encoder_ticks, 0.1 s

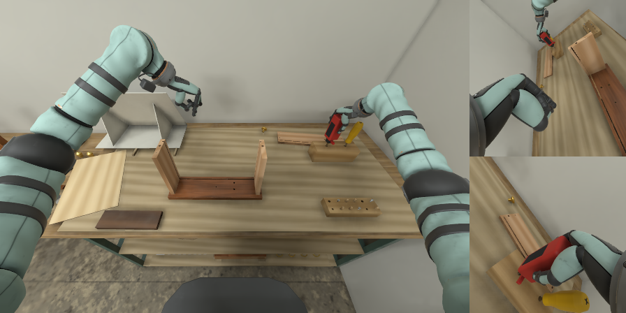R joints 59 47 -13 51 78 -84 11, 659 -413 182, -1 -1 -100, 99 17 -1, 36, tips 12 15 104, 17 63 105, 3 63 105. L joints 76 45 -35 78 120 -102 11, 564 130 309, -1 2 -100, -42 91 2, 0, tips 18 -37 68, 14 -40 105, 5 -36 62. Torso joints 293. Base. Head 0 42. Camera 113 1 583, 69 0 -72, 0 -100 0
2724,2578,1896,2629,2935,1092,2177,36,12,15,104,17,63,105,3,63,105,2916,2556,1646,2931,3414,886,2172,0,18,-37,68,14,-40,105,5,-36,62,293,0,0,2048,2047,2526

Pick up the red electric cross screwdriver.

2724,2573,1894,2617,2931,1099,2167,21,18,60,82,17,31,92,4,46,99,2919,2553,1645,2925,3413,885,2171,0,17,-37,68,14,-40,105,5,-36,62,293,0,0,2048,2047,2526
